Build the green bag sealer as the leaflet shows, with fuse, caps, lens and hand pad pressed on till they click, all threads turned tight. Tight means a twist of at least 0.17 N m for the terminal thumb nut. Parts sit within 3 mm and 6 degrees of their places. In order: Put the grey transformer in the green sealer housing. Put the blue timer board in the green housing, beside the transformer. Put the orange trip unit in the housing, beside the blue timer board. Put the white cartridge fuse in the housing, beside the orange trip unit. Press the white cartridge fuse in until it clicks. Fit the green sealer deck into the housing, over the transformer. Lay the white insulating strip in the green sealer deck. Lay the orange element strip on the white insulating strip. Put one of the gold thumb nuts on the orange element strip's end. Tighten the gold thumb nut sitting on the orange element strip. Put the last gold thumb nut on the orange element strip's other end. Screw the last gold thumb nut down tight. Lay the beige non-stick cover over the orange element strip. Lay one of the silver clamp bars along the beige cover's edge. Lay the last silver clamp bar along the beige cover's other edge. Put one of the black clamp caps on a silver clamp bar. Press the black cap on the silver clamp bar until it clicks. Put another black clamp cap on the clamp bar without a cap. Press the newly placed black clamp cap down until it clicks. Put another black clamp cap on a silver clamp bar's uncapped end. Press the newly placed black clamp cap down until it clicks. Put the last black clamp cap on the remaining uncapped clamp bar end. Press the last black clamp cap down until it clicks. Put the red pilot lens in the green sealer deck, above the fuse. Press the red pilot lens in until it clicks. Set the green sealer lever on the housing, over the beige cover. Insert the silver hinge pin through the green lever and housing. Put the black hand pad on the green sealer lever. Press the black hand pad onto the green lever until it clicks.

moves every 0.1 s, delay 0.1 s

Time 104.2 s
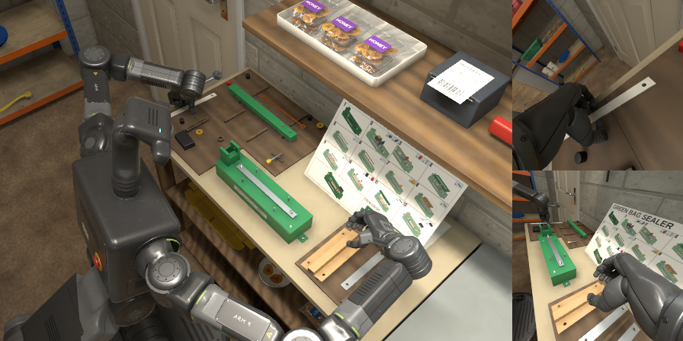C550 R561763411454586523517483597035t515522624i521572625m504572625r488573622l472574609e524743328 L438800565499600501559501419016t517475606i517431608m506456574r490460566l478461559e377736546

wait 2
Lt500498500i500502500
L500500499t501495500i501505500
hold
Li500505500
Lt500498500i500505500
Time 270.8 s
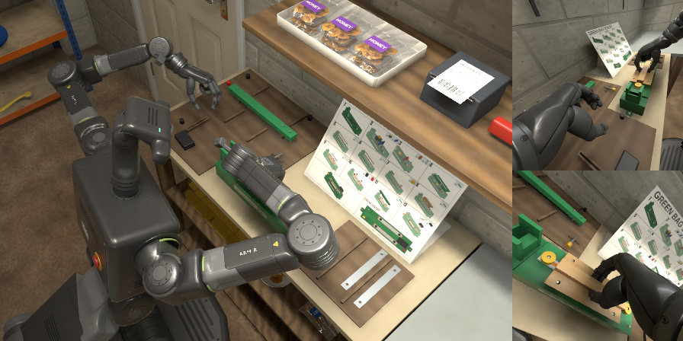C550 R507777463500600501574500567019t515529624i524563625m506563625r490543556l478542551e531719378 L460763530516585450402518499035t515478624i523428625m506428625r490460566l478461559e356745538

R500502499
R500502499501500501500
R500501499
R501500499
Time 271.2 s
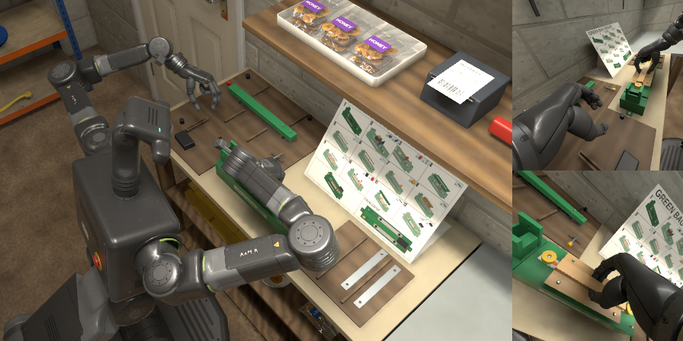C550 R507779463500600502574499567019t515529624i524563625m506563625r490543556l478542551e531720378 L460763530516585450402518499035t515478624i523428625m506428625r490460566l478461559e356745538

R500499499
R499500498501501500500
R499501498m500495498
R499504498
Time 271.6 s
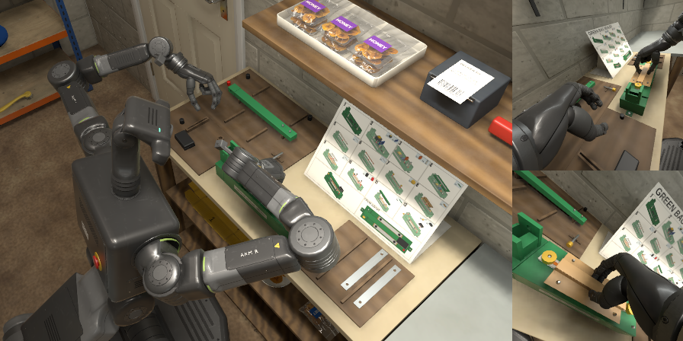C550 R507779463499600503575499566019t515529624i524563625m506563625r490543556l478542551e531721378 L460763530516585450402518499035t515478624i523428625m506428625r490460566l478461559e356745538

R500505498
R500505499
R500504499500499501500
R500504499
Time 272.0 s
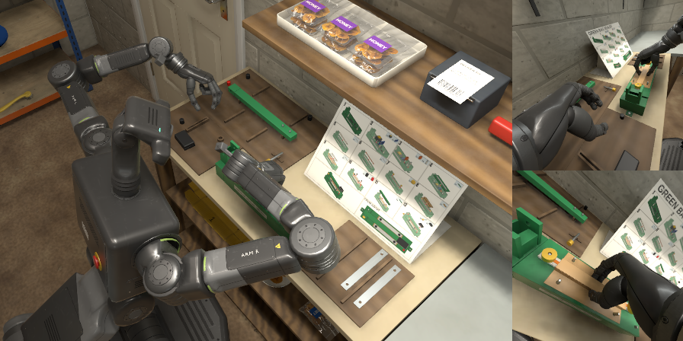C550 R507781463499600503575499566019t515529624i524563625m507563625r490543556l478542551e532722378 L460763530516585450402518499035t515478624i523428625m506428625r490460566l478461559e356745538

hold
hold
R500499499
hold
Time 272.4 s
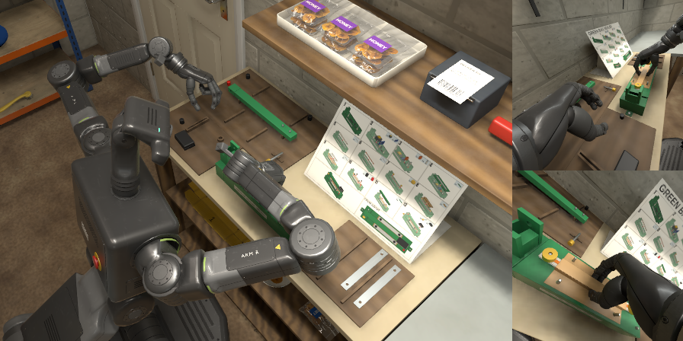C550 R507781463498600503574500567019t515529624i524563625m507563625r490543556l478542551e532723378 L460763530516585450402518499035t515478624i523428625m506428625r490460566l478461559e356745538

hold
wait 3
R500500498
R500502498501500501500
R500504498501499502500
